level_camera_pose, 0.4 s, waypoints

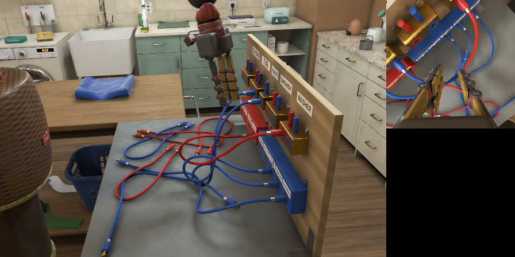R 80 351 921, 22 97 -8, -58 6 -81, 31. Base. Camera 664, -2 44 90, 100 4 0
R520588480522597492442506419031 B500500500

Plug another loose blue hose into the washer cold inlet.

R514589460522598496420515441034
